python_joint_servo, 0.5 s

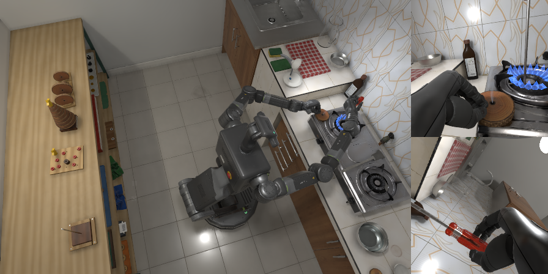R joints 86 5 -61 42 -68 22 44, 785 54 342, 98 20 -4, -21 98 0, 17, tips 15 30 124, 23 63 125, 5 63 125, -10 43 56, -22 41 51. L joints 61 38 -65 85 14 -39 91, 690 167 100, 49 -42 -76, -87 -32 -38, 0, tips 14 -42 123, 22 -51 126, 4 -50 125, -13 -51 122, -28 -53 109. Torso joints 265. Base. Camera -372 -402 1642, 16 40 -90, 93 -37 1
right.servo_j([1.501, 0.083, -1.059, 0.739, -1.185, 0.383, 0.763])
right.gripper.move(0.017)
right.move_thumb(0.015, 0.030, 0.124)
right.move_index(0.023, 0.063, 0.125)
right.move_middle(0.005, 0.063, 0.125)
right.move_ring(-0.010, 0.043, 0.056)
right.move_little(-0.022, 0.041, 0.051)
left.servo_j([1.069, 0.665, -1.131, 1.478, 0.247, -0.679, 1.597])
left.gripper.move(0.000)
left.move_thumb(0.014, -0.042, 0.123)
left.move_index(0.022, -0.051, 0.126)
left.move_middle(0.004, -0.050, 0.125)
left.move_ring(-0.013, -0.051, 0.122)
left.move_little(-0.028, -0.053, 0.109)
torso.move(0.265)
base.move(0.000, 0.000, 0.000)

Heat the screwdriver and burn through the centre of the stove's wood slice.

right.servo_j([1.501, 0.082, -1.057, 0.736, -1.185, 0.384, 0.761])
right.gripper.move(0.002)
right.move_thumb(0.016, 0.055, 0.115)
right.move_index(0.022, 0.050, 0.120)
right.move_middle(0.005, 0.051, 0.120)
left.servo_j([1.065, 0.663, -1.134, 1.474, 0.247, -0.678, 1.597])
left.move_thumb(0.015, -0.045, 0.122)
left.move_index(0.021, -0.048, 0.125)
